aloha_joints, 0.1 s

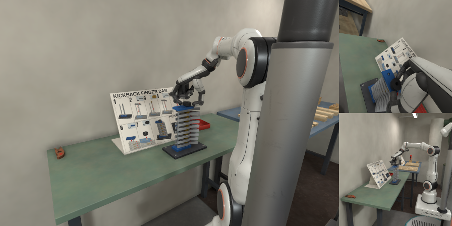R joints 36 -5 94 7 95 -104, 498 -151 222, 1 0 -100, 81 59 1, 27, tips 23 32 154, 24 100 156, 9 62 105, -14 57 94, -31 56 85. Torso joints 275. Base. Camera -156 380 451, 79 -53 -30, -55 -84 2
[0.628, -0.080, 1.643, 0.125, 1.659, -1.815, 0.20, 0.023, 0.032, 0.154, 0.024, 0.100, 0.156, 0.009, 0.062, 0.105, -0.014, 0.057, 0.094, -0.031, 0.056, 0.085, 0.275, 0.000, 0.000, 0.000]

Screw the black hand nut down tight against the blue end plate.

[0.628, -0.081, 1.643, 0.125, 1.659, -1.814, 0.17, 0.024, 0.037, 0.154, 0.024, 0.097, 0.156, 0.009, 0.062, 0.106, -0.014, 0.057, 0.094, -0.030, 0.056, 0.084, 0.275, 0.000, 0.000, 0.000]
